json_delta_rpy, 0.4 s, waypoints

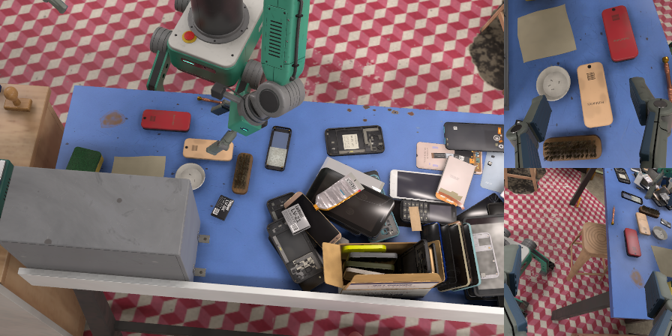R 420 -124 956, -14 84 -53, 97 23 11, 116. L 581 285 858, 21 -61 -77, -95 -32 0, 83. Camera 1159 643 2139, -37 -18 -91, -40 92 -1

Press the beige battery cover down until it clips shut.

{"right": {"position": {"x": 0.2, "y": 0.1, "z": -0.2}}, "left": {"position": {"x": -0.7, "y": 2.4, "z": 2.3}, "rotation": {"roll": 0.0, "pitch": 0.1, "yaw": 0.0}, "grip": 0.75}}
